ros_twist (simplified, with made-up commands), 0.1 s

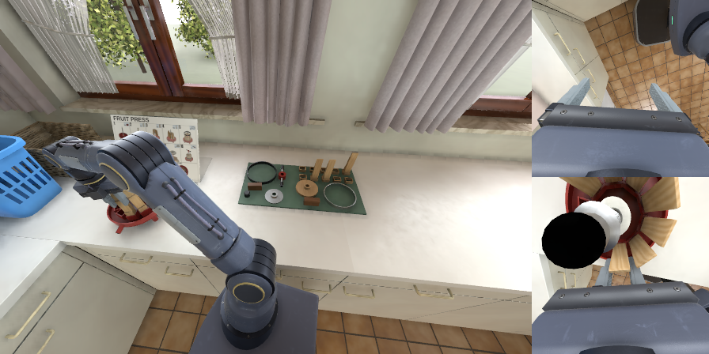R 593 -290 148, 1 0 -100, -88 -47 -1, 27. L 450 163 384, -1 0 -100, -97 26 1, 110. Base. Head -74 46. Camera -4 -77 662, 19 -67 -72, -96 -28 0

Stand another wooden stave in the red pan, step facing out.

right_twist: {linear: {x: 0.000, y: 0.000, z: 0.000}, angular: {x: 0.00, y: 0.00, z: 0.00}}
right_gripper: {position: 0.042}
left_twist: {linear: {x: 0.000, y: 0.000, z: 0.000}, angular: {x: 0.00, y: 0.00, z: 0.00}}
left_gripper: {position: 0.110}
cmd_vel: {linear: {x: 0.000, y: 0.000}, angular: {z: 0.00}}
head: {pan: 0.00, tilt: 0.00}
